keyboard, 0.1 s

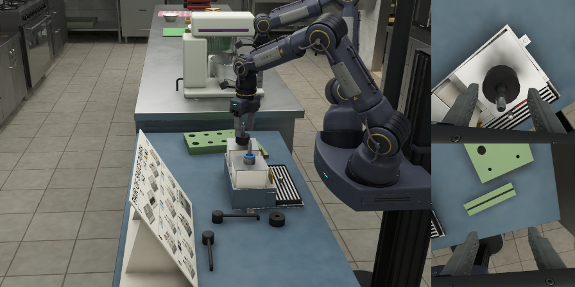R 178 550 1841, 0 100 0, 9 0 100, 61. L 106 633 1554, 0 100 0, 64 0 77, 60. Base. Camera 820, 1 40 92, 100 -1 0

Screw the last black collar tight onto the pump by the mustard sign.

L> d16 r5 s8 q1 z3
